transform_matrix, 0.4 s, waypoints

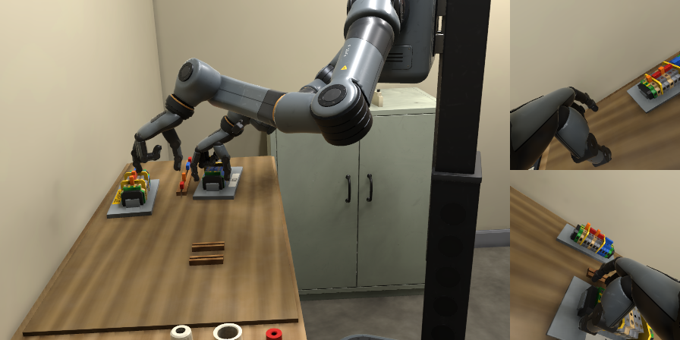R 510 146 63, 0 1 -100, 99 13 0, 44, tips 16 4 123, 27 87 125, 6 43 70, -13 40 63. L 517 398 173, 1 0 -100, -87 -49 -1, 46, tips 16 -3 123, 27 -89 125, 6 -44 74, -13 -40 66. Base. Camera -106 1371 546, 35 -88 -33, -93 -35 -5
right matrix: -0.134 0.991 -0.001 0.510 0.991 0.134 0.013 0.146 0.013 0.001 -1.000 0.063; gripper: 0.044; thumb: 0.016 0.004 0.123; index: 0.027 0.087 0.125; middle: 0.006 0.043 0.070; ring: -0.013 0.040 0.063
left matrix: 0.489 -0.872 0.006 0.517 -0.872 -0.489 0.003 0.398 0.000 -0.006 -1.000 0.173; gripper: 0.046; thumb: 0.016 -0.003 0.123; index: 0.027 -0.089 0.125; middle: 0.006 -0.044 0.074; ring: -0.013 -0.040 0.066
base: 0.000 0.000 0.000

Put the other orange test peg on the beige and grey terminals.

right matrix: -0.134 0.991 -0.002 0.510 0.991 0.134 0.012 0.146 0.013 0.000 -1.000 0.131; thumb: 0.017 0.004 0.123; middle: 0.006 0.044 0.074; ring: -0.013 0.040 0.066
left gripper: 0.047
